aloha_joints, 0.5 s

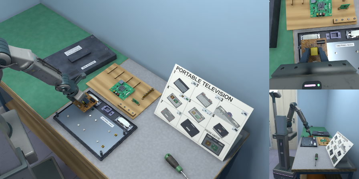R joints 122 22 25 131 10 6 -35, 22 -454 92, 11 -41 -91, -97 -26 0, 33. Torso joints 543. Base. Camera -960 -157 1286, 56 -35 -75, -53 -85 -1
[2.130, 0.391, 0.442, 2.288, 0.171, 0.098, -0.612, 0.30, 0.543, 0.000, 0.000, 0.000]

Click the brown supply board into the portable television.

[2.447, 0.393, 0.640, 2.441, 0.141, 0.010, -0.722, 0.00, 0.543, 0.000, 0.000, 0.000]
